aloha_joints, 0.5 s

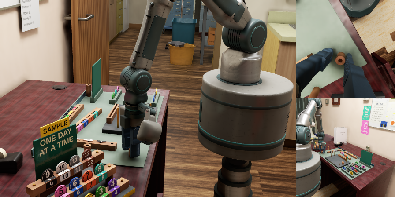R joints -55 48 112 0 20 5, 317 409 26, 0 1 -100, -77 64 0, 32. Torso joints 194. Base. Camera -34 1436 616, 27 -90 -35, -95 -30 3
[-0.958, 0.834, 1.951, 0.007, 0.347, 0.080, 0.36, 0.194, 0.000, 0.000, 0.000]

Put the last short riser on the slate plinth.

[-0.956, 0.849, 1.946, 0.008, 0.338, 0.077, 0.00, 0.194, 0.000, 0.000, 0.000]
